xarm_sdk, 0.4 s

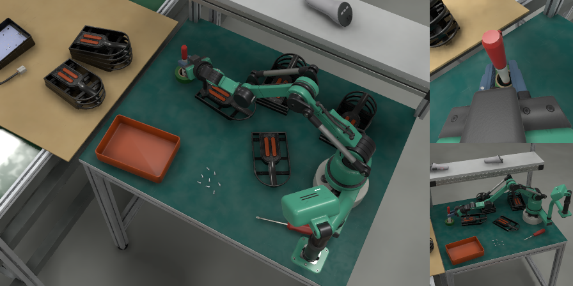R 560 -120 826, 77 -40 -50, -46 -89 1, 22. Camera 28 741 2063, 22 -46 -86, -88 -48 3
arm.set_servo_cartesian([559.6, -120.5, 826.2, 179.4, -59.7, -26.8])
arm.set_gripper_position(243)

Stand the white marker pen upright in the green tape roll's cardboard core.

arm.set_servo_cartesian([555.6, -117.8, 827.3, 179.5, -59.6, -26.9])
arm.set_gripper_position(631)
